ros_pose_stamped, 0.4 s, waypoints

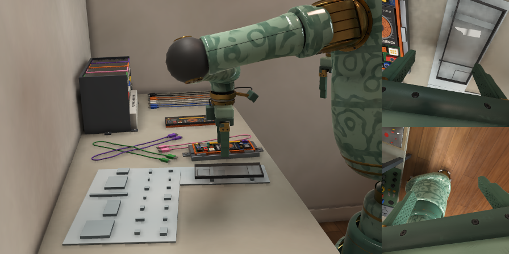R 379 -254 890, -1 0 -100, 0 -100 0, 110. L 373 276 835, 1 0 -100, -78 62 0, 101. Base. Camera -504 1121 1285, 73 -61 -31, -65 -76 -3
right_pose: {position: {x: 0.3792, y: -0.2544, z: 0.8899}, orientation: {x: 1.000, y: 0.000, z: -0.006, w: 0.000}}
right_gripper: {position: 0.1100}
left_pose: {position: {x: 0.3735, y: 0.2764, z: 0.8353}, orientation: {x: -0.434, y: 0.901, z: 0.001, w: 0.004}}
left_gripper: {position: 0.1006}
base: {forward: 0.0000, left: 0.0000, turn_left: 0.000}

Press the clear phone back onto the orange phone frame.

right_pose: {position: {x: 0.3794, y: -0.2540, z: 0.8907}, orientation: {x: 1.000, y: 0.000, z: 0.000, w: 0.000}}
left_pose: {position: {x: 0.3568, y: 0.3144, z: 0.8094}, orientation: {x: -0.419, y: 0.908, z: 0.004, w: 0.002}}
base: {forward: 0.0002, left: -0.0001, turn_left: -0.001}
